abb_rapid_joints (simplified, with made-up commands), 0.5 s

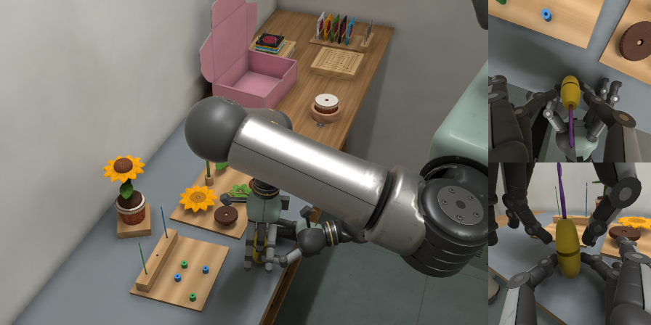R joints -22 -6 -16 103 -26 -9 77, 469 83 36, 74 66 -17, 66 -75 0, 29, tips 0 -25 145, 23 78 145, 0 22 146, -23 78 145. L joints 106 15 -127 109 -57 1 -59, 473 89 78, 7 5 -100, 51 -86 -1, 41, tips 0 31 145, 23 -96 135, 0 -28 146, -23 -94 135. Torso joints 736. Base. Camera -27 843 1061, 45 -62 -64, -82 -57 -2
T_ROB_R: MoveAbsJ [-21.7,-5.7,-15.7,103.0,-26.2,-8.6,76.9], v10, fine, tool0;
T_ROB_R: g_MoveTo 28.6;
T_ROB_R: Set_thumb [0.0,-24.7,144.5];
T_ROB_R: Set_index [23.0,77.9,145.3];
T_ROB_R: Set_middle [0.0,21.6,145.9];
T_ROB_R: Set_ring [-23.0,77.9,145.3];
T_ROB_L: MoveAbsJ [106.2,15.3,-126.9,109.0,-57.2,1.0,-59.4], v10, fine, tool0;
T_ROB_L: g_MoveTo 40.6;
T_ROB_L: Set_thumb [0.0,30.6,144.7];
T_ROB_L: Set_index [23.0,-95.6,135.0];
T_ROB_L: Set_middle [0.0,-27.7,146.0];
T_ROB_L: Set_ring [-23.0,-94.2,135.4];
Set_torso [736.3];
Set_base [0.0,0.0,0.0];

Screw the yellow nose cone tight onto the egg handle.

T_ROB_R: MoveAbsJ [-21.8,-5.7,-15.7,102.8,-26.1,-8.6,76.8], v10, fine, tool0;
T_ROB_R: g_MoveTo 13.8;
T_ROB_R: Set_thumb [0.0,-13.2,141.2];
T_ROB_R: Set_index [23.0,77.8,145.4];
T_ROB_R: Set_middle [0.0,2.6,139.1];
T_ROB_R: Set_ring [-23.0,77.8,145.4];
T_ROB_L: MoveAbsJ [105.6,17.7,-126.5,107.1,-55.5,5.3,-63.2], v20, fine, tool0;
T_ROB_L: g_MoveTo 40.0;
T_ROB_L: Set_thumb [0.0,29.5,144.6];
T_ROB_L: Set_index [23.0,-102.5,129.7];
T_ROB_L: Set_middle [0.0,-28.0,145.9];
T_ROB_L: Set_ring [-23.0,-102.0,129.6];
Set_base [0.0,-0.1,0.0];
